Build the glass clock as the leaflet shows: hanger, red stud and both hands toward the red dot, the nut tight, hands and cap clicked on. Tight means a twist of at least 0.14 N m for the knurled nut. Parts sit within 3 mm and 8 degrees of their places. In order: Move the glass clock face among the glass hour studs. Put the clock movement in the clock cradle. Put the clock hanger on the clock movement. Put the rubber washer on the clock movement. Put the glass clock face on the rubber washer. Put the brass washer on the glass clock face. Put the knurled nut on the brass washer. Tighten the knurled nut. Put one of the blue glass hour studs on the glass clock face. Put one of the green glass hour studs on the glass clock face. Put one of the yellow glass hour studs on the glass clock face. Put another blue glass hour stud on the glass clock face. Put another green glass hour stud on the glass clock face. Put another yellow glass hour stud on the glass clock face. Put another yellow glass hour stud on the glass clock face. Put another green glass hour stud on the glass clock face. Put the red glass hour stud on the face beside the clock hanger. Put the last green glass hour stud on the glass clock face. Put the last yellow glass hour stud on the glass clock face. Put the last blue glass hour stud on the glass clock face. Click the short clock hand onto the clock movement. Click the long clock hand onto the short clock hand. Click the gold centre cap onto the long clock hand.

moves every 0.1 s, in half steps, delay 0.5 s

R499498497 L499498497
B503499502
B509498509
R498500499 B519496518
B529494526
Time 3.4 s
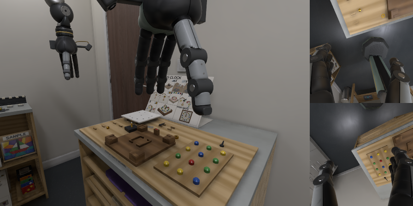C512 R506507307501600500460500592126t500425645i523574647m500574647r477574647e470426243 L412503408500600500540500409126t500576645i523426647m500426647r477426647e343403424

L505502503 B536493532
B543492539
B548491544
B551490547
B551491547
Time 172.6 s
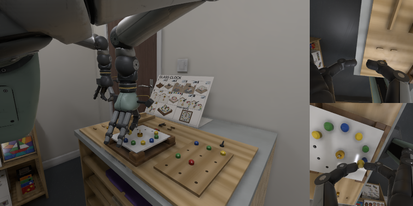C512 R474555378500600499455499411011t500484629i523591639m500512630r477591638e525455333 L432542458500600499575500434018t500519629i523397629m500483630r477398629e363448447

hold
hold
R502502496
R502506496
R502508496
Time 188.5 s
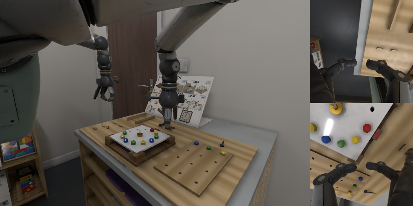C512 R525555386501600501512499599018t500481629i523601631m500517631r477601631e534457318 L433542458500600499575500434018t500519629i523397629m500483630r477398629e363448447

R534538481
R511524492
hold
R498498499501500498500
hold
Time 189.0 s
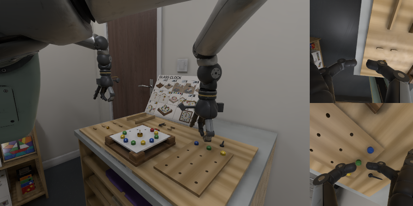C512 R549562375500600501500499600019t500481629i523600631m500517631r477602630e540461305 L433542458500600499575500434018t500519629i523397629m500483630r477398629e362448447

R498500499t500502500i500502498m500498500
R498510499t500505500m500495500
R498518499m500495500
R499516497t500504500m500495500
R499508497t500504500i500503497m500495500
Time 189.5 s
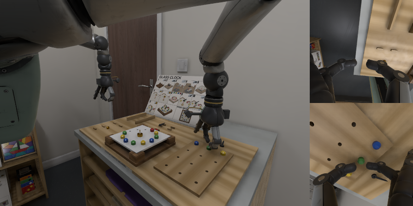C512 R550565374501600501500499600019t500481629i523600631m500517631r477602629e540463305 L433542458500600499575500434018t500519629i523397629m500483630r477398629e362448447

Rt500500499m500498499
Rt500502498i500500499m500495497r500495504
Ri500497502r500494505
Ri500496503r500494505
R499492497i500497502r500494505
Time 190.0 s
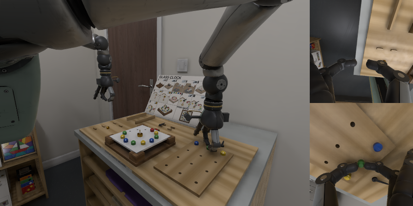C512 R550568374501600501500499600011t500484629i523599632m500513631r477602629e540464306 L433542458500600499575500434018t500519629i523397629m500483630r477398629e362448447

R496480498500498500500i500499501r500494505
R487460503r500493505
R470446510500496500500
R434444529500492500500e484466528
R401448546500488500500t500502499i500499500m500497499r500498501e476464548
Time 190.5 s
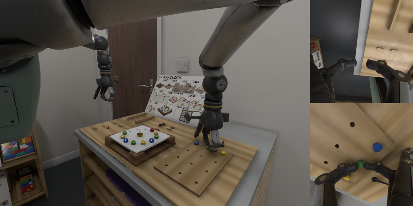C512 R550568374501600501500499600011t500484629i523591638m500512630r477596635e540464306 L433542458500600499575500434018t500519629i523397629m500483630r477398629e363448447

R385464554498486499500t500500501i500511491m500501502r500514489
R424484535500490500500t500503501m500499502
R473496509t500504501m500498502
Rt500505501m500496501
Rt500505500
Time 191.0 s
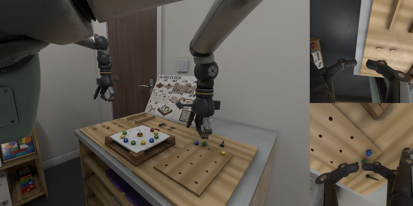C512 R537555380501600501493499600004t500486628i523591639m500508628r477588640e537456309 L433541458500600500575500434018t500519629i523397629m500483630r477398629e362448447

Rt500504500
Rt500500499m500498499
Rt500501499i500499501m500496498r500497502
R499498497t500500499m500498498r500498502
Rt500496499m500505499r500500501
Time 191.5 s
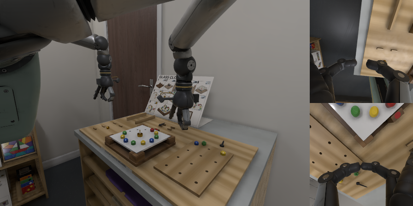C512 R527553384501600501489499599000t500490629i523602630m500506631r477602629e535455314 L433542458500600499575500434018t500519629i523397629m500483630r477398629e363448447

R499496497t500491501i500501499m500511500r500502499
Rt500491501m500511500r500501499
Rt500494500
hold
Rt500500499m500499500
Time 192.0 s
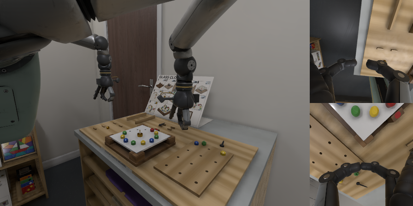C512 R527553385501600501489499599001t500489628i523602630m500508630r477602630e535455314 L433542458500600499575500434018t500519629i523397629m500483630r477398629e362448447

R513504496501502507500t500498500m500502500
R531512491501508516500
R551518488505518538500
R567522487510526564500
R573526483516532580500t500499500
